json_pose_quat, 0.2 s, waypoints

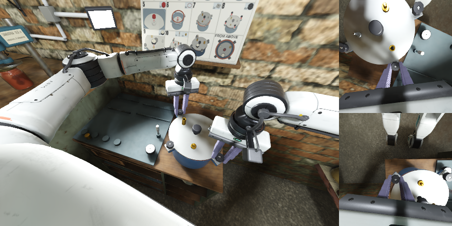R 370 -58 169, 0 -1 -100, 3 100 -1, 28. L 524 153 168, 0 0 -100, -61 79 0, 28. Base. Head 25 46. Camera 144 34 567, 63 29 -72, 42 -91 0
{"right": {"position": [0.370, -0.058, 0.169], "rotation": [0.001, 0.017, 1.000, -0.003], "gripper": 0.028}, "left": {"position": [0.524, 0.153, 0.168], "rotation": [0.001, 0.322, -0.947, 0.002], "gripper": 0.028}, "base": [0.000, 0.000, 0.000], "head": [0.436, 0.805]}

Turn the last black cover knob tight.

{"right": {"position": [0.370, -0.057, 0.169], "rotation": [0.004, 0.260, 0.965, -0.001], "gripper": 0.016}, "left": {"position": [0.522, 0.153, 0.167], "rotation": [-0.003, 0.077, -0.997, 0.001], "gripper": 0.016}}
